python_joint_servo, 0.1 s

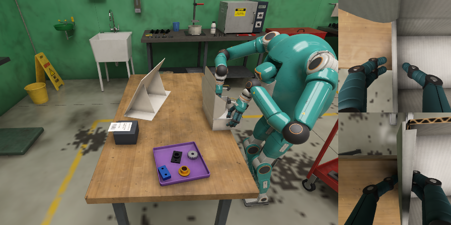R joints 62 43 -65 113 61 -89 -15, 388 -100 822, 9 2 -100, -6 100 1, 5, tips 0 1 144, 12 23 145, -12 23 145. L joints 39 46 -45 135 36 -103 161, 367 162 856, 38 0 -92, -1 -100 0, 34, tips 0 26 145, 12 -25 147, -12 -25 146. Torso joints 483. Base. Camera 710 1049 1495, -1 -84 -54, -100 2 -2
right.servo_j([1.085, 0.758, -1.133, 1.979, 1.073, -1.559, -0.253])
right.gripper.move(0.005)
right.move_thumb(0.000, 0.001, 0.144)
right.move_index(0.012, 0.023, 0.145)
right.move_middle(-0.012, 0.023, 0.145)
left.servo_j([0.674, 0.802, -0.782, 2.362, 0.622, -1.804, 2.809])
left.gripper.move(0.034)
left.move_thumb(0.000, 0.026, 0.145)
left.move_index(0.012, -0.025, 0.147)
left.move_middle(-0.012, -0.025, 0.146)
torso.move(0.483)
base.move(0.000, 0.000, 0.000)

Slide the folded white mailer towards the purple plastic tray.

right.servo_j([1.084, 0.757, -1.135, 1.978, 1.071, -1.559, -0.253])
right.gripper.move(0.000)
right.move_thumb(0.000, 0.010, 0.139)
right.move_index(0.012, 0.016, 0.144)
right.move_middle(-0.012, 0.016, 0.143)
left.servo_j([0.675, 0.802, -0.781, 2.362, 0.623, -1.805, 2.809])
left.gripper.move(0.028)
left.move_thumb(0.000, 0.022, 0.145)
left.move_index(0.012, -0.019, 0.146)
left.move_middle(-0.012, -0.021, 0.146)
